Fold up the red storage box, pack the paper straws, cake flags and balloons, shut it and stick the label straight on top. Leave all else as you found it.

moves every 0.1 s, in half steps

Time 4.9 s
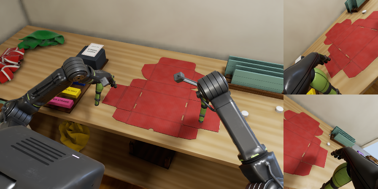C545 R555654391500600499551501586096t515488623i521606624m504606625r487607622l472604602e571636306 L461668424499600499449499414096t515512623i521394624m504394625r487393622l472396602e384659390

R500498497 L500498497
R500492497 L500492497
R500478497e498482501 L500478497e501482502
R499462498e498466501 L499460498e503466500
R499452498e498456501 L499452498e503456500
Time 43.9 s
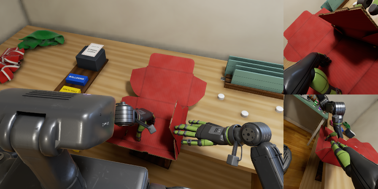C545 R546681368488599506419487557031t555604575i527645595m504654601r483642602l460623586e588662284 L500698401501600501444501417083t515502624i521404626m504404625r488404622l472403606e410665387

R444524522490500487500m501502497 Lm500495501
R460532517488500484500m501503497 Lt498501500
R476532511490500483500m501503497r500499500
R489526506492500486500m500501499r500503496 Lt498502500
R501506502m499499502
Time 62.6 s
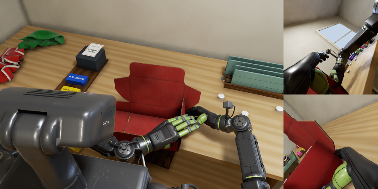C545 R538687404406533488494517598096t515488622i521606624m504606626r487607621l472604602e578676311 L534675377570555546440580496096t515524617i521383618m504383619r487383616l472388597e417661389

R504500529 L509498533t496497501
R505500524i500497501m500500499 L509498528
R502498516 L506498521t496496501e501490504
Lt497496501e501492504
R497498500 L500498503t497496501
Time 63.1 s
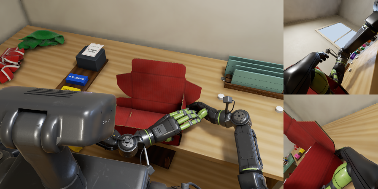C545 R539687410406533489494517598096t515489623i521605624m504606625r487607621l472604602e576675317 L536675384570555546440580496096t515523617i521383618m504383619r487383616l472388597e417659390

hold
Ri501497501
Ri501498501 L500496503
hold
hold
Rm500500501
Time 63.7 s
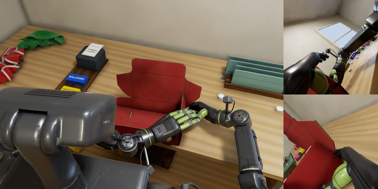C545 R539687410406533489494517598096t515490623i522606624m504607625r487607621l472604602e576675317 L536675384570555546440580496096t515523617i521383618m504383619r487383616l472388597e417659390

Rt501502500
hold
Ri499497501
Rt501502501i499496501
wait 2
R497498500
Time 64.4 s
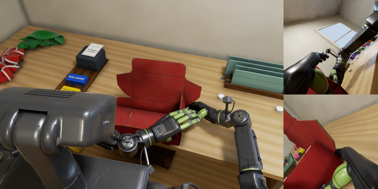C545 R539687410406533489494517598096t516491623i521606624m504607625r487607621l472604602e576675317 L536675384570555546440580496096t515522617i521383618m504383619r487383616l472388597e417659390

Rm500498500 Lt497498500
Rt500501500
hold
hold
Lt498500500
R496500498500500500500
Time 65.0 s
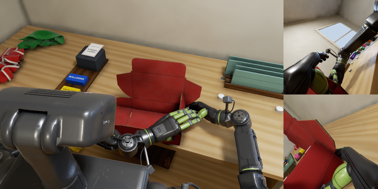C545 R539687410406533489494517598096t516491623i521605624m504607625r487607621l472604602e576675317 L536675384570554546440580496096t515522617i521383618m504383619r487383616l472388597e417659390

hold
Rt499501500i500496501m499498500
Ri500495501 Lt497500500
Ri500494501
Ri500494502
Ri500492502
Ri500491503m500498501 Lt496500501
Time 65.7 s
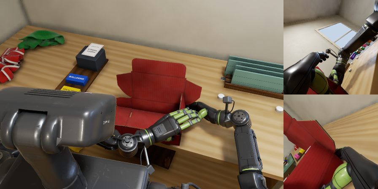C545 R539687410406533489495517598096t515491623i521603625m503606625r487607621l472604602e576676317 L536675384570554546440580496096t516523617i521383618m504383619r487383616l472388596e417659390

Ri500490503m501498501
Ri500490502
Rt500499500i500490502m501500500 Lt496498500
Rt500497501m500502500 Lt495498500
Rt500497500 Lt496497500
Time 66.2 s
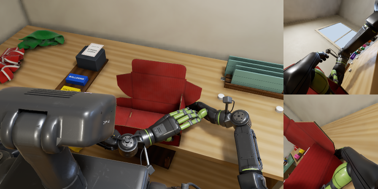C545 R539687410406533489495517598096t515489623i521600626m504606626r487607621l472604602e576676317 L536675384570555546440580496096t516524617i521383618m504383619r487383616l472387596e417659390

Rt500498500i500491502
L498498501500500500500t497495502i500505503m500505503r500505503l500507505
L503500510493482510500t498487506i500512507m500512506r500512506l500516510
L507504522486464521500t498488506i500512506m500512505r500512505
L507508520483462528500t498489505i500513504m500512503r500511503l500510505
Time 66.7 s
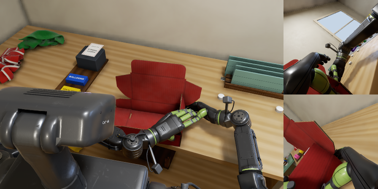C545 R539687410406533489495517598096t514488623i521599626m504606626r487607621l472604602e576676317 L537676387555565552434573479096t519519620i521395624m504395625r487395621l472404607e422658390

R498498497 L504510515486470528500t497486505i500511502m500510501r500512501l500512503
Rt501500500 L500508513487474520500t496485504i500512501m500513501r500513500l500512502e542484496
L492506513486474511500t496486503i500513500m500512500r500512500l500502501
L491504514485474506500i500511500m500511500r500512500l500494498e525518484
Rt501500500i499492501 L491506514485472504500t496493502i500511500m500512500r500512500
